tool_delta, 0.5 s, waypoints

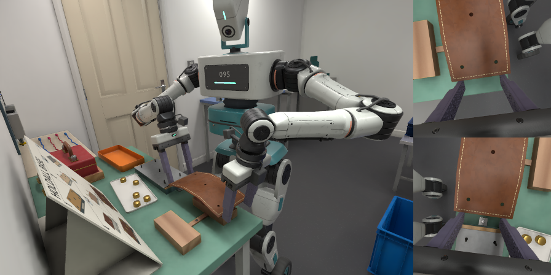R -120 402 710, 16 97 -18, -74 -1 -67, 76. L 58 401 511, -16 97 18, 75 0 66, 76. Base. Camera 1281, -2 34 94, 100 7 0

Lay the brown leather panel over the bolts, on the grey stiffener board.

R381501467500500500500 L621497526500501501500 B500500500
